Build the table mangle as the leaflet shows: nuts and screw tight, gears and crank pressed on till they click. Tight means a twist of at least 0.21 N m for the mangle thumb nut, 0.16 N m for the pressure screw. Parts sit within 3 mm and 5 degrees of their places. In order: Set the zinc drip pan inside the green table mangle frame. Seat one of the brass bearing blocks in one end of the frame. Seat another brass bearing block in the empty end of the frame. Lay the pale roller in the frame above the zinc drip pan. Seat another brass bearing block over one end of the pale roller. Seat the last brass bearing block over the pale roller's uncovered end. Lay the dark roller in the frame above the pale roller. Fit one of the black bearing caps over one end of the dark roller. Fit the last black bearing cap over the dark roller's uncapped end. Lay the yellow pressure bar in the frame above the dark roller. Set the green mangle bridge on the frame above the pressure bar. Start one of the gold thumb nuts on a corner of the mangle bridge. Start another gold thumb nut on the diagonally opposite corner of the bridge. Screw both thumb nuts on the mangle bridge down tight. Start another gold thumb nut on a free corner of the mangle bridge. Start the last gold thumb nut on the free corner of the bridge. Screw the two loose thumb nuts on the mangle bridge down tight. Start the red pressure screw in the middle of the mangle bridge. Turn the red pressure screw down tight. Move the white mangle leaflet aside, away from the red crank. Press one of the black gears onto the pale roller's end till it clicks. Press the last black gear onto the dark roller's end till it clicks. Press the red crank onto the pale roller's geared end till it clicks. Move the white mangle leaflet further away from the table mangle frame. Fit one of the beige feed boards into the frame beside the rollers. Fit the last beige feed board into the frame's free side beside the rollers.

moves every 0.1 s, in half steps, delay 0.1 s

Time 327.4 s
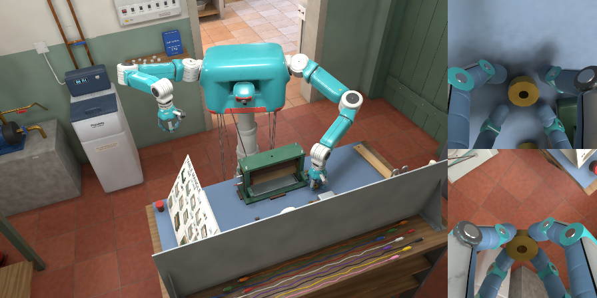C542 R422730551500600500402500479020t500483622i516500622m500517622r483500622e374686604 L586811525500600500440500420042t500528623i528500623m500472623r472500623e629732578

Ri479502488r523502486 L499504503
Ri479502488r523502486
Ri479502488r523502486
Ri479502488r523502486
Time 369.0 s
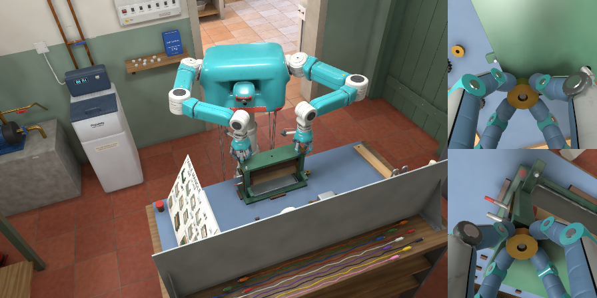C542 R499761527501600500600499502024t500481623i518500623m500519624r481500623e437701562 L568761535500600500430500571020t500517622i516500622m500483622r483500622e630708574

R501498502502384499500t500495500i505500500m500506500r495500500
R501498502502382499500t500495500i506500500m500505500r494500500 Li478501487r522501488
R501496502500380500500i504500500m500503500r497500500
R501496502500380500500t500499500i502500500r499500500
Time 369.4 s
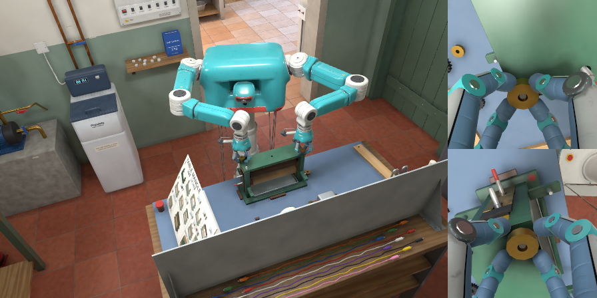C542 R499761527500600500565499576034t500476623i523500623m500524623r476500623e437702562 L568761535500600500430500571020t500517622i516500622m500483622r483500622e630708574

R501496502502380499500
R499498503502380499500
R499498503502380499500
R501496502499380498500
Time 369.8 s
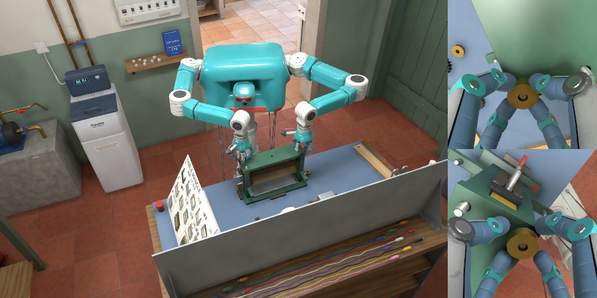C542 R499761527500600501481499598035t500476623i524500623m500524623r476500623e437703562 L568761535500600500430500571020t500517622i516500622m500483622r483500622e630708574

R501496502501380497500
R499496503502382499500
R501496504500382500500 Li478501487m499522487r522501488
R501496504500380500500 Li478501487r522501488
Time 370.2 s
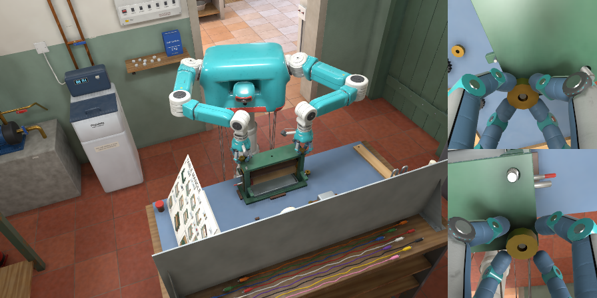C542 R499761527500600501412500548035t500476623i524500623m500524623r476500623e437704562 L568761535500600500430500571020t500517622i516500622m500483622r483500622e630708574

R501496502502380499500 Li478501487r522501488
R500496500502380499500 Li478501487r522501488
R501496502501380497500 Li478501487r522501488
R499498503502380499500 Li478501487r522501488
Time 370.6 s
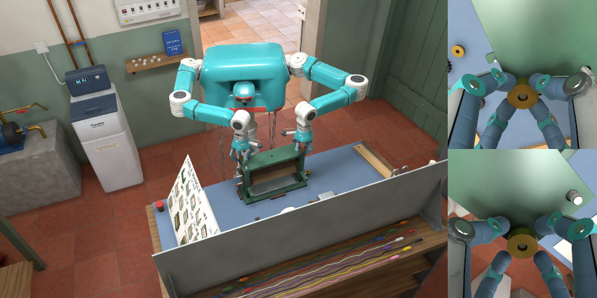C542 R499761527500600500408500462035t500476623i524500623m500524623r476500623e437704562 L568761535500600500430500571020t500517622i516500622m500483622r483500622e630708574

R499498503502382499500 Li478501487m499522487r522501488
R501496502502382499500 Li478501488m499522487r522501488
R501496502499380498500 Li478502488m499522487r522502488
R501496502499380498500 Li478502488m499522487r522502488
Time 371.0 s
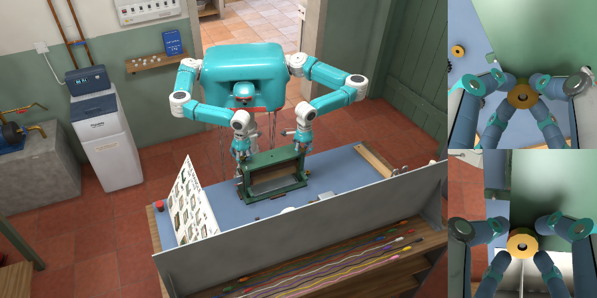C542 R499761527500600500471500404035t500476623i524500623m500524623r476500623e437705562 L568761535500600500430500571020t500517622i517500623m500483622r483500622e630708574

R499498503502380499500 Li478502487m499522487r522502488
R501498502502380499500t500509500i492500500m500492500r508500500 Li478502487m499522487r522502488
R501496502502382499500t500503499i498500499m500497499r502500499 Li478502487m499522487r522502488
R501496502500408500500t500508497i489500496m500489496r511500496 Li478502487m499522487r522502488
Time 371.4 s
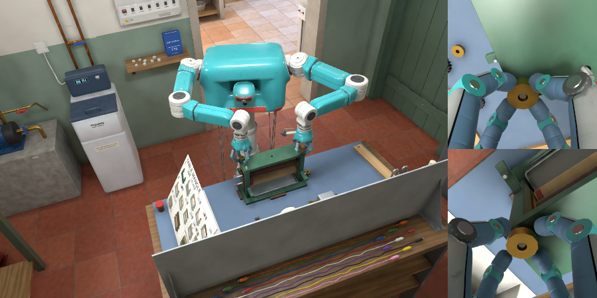C542 R499761527500600500556500417029t500479623i522500623m500522623r478500623e437705562 L568761535500600500430500571020t500517622i517500623m500483622r483500622e630708574

R501496502500454500500t500505500i495500500m500495500r505500500 Li478502487m499522487r522502488
Rt500500501i498500501m500498501r502500501 Li478502487m499522487r522502488
Rt500502499i497500499m500497499r503500499 Li478502487m499522487r522502488
R501500502500500500500t500509494i487500492m500487492r513500492 Li478502487m499522487r522502488
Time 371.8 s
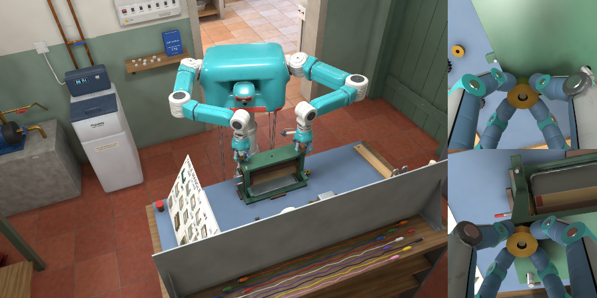C542 R499760527500600500579500438023t500481624i519500623m500518623r481500623e437705562 L568761535500600500430500571020t500517622i517500623m500483622r483500622e630708574

Rt500516491i479500487m500479487r521500487 Li478502487m499522487r522502488
Rt500515492 Li478502487m499522487r522502488
Ri481500489m500481489r519500489 Li478502487m499522487r522502488
R499496503500508500500 Li478502487m499522487r522502488
